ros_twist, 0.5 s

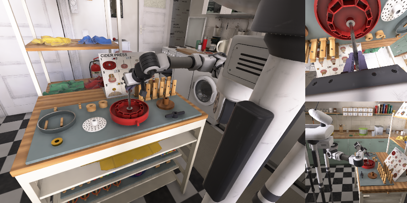R 675 181 180, 69 17 -70, -24 97 0, 13. Base. Camera 31 349 477, 79 -37 -49, -39 -92 5

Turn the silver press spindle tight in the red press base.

twist: {linear: {x: 0.000, y: 0.000, z: 0.000}, angular: {x: 0.00, y: 0.00, z: -0.16}}
gripper: {position: 0.030}
cmd_vel: {linear: {x: 0.000, y: 0.000}, angular: {z: 0.000}}
